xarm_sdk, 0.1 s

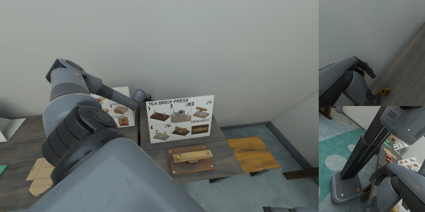R 304 -289 247, -1 1 -100, -66 75 1, 58, tips 17 9 123, 27 84 125, 6 84 124, -16 84 121. L 479 494 63, -1 -1 -100, -84 -54 1, 26, tips 16 -17 123, 26 -76 125, 6 -44 75, -13 -40 67. Base. Head 41 50. Camera 108 50 725, 48 42 -77, 65 -76 0
right.set_servo_cartesian([303.9, -288.6, 247.4, 179.4, -0.2, -138.4])
right.set_gripper_position(515)
right.move_thumb(17.2, 9.1, 123.4)
right.move_index(26.9, 83.7, 124.7)
right.move_middle(5.6, 84.0, 124.3)
right.move_ring(-15.9, 83.8, 120.6)
left.set_servo_cartesian([478.8, 494.2, 63.3, 179.5, -0.1, -57.2])
left.set_gripper_position(231)
left.move_thumb(16.5, -17.2, 123.3)
left.move_index(26.2, -75.9, 124.9)
left.move_middle(5.6, -43.7, 74.7)
left.move_ring(-13.1, -40.3, 66.7)
base.move(0.0, 0.0, 0.0)
head.move(40.8, 50.4)

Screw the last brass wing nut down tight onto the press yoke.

right.set_servo_cartesian([304.0, -288.5, 247.4, 179.4, -0.2, -138.4])
right.move_thumb(17.1, 8.8, 123.2)
right.move_index(26.8, 83.6, 124.7)
right.move_middle(5.6, 83.9, 124.0)
right.move_ring(-16.2, 84.7, 121.3)
left.set_servo_cartesian([476.6, 492.2, 49.2, 179.5, 0.0, -57.2])
left.set_gripper_position(178)
left.move_thumb(16.5, -21.2, 123.3)
left.move_index(25.2, -67.9, 124.9)
left.move_middle(5.6, -43.9, 74.7)
left.move_ring(-13.2, -40.7, 66.7)
base.move(0.2, 0.0, 0.0)
head.move(40.7, 50.4)
